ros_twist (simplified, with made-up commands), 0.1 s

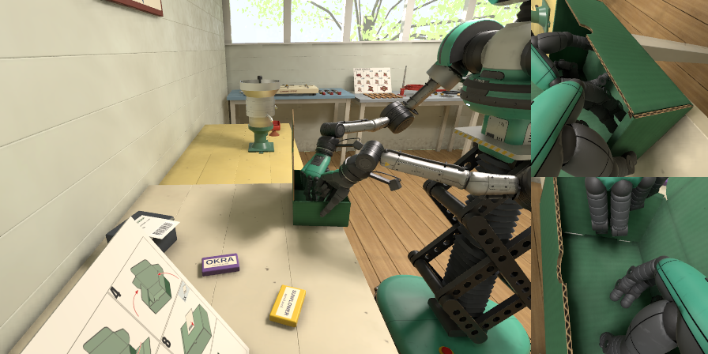R 533 -28 19, -4 -5 -100, 66 75 -6, 37, tips 15 21 125, 24 72 125, 6 73 125, -10 40 66, -21 39 60. L 543 111 45, 53 12 -84, 5 98 17, 31, tips 15 -26 123, 23 -75 125, 6 -69 124, -10 -41 61, -21 -40 55. Base. Camera 704 855 470, 0 -92 -40, -100 1 -1

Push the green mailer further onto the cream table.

right_twist: {linear: {x: 0.000, y: 0.000, z: 0.000}, angular: {x: 0.00, y: 0.00, z: 0.00}}
right_gripper: {position: 0.042}
right_thumb: {thumb_x: 0.000, thumb_y: 0.000, thumb_z: 0.000}
right_index: {index_x: 0.000, index_y: 0.000, index_z: 0.000}
right_middle: {middle_x: 0.000, middle_y: 0.000, middle_z: 0.000}
right_ring: {ring_x: 0.000, ring_y: 0.000, ring_z: 0.000}
right_little: {little_x: 0.000, little_y: 0.000, little_z: 0.000}
left_twist: {linear: {x: 0.001, y: 0.009, z: -0.002}, angular: {x: 0.00, y: 0.00, z: 0.00}}
left_gripper: {position: 0.010}
left_thumb: {thumb_x: -0.002, thumb_y: -0.020, thumb_z: -0.012}
left_index: {index_x: 0.000, index_y: 0.009, index_z: 0.004}
left_middle: {middle_x: 0.000, middle_y: 0.014, middle_z: -0.003}
left_ring: {ring_x: 0.000, ring_y: 0.000, ring_z: 0.000}
left_little: {little_x: 0.000, little_y: 0.000, little_z: 0.000}
cmd_vel: {linear: {x: 0.000, y: 0.000}, angular: {z: 0.00}}
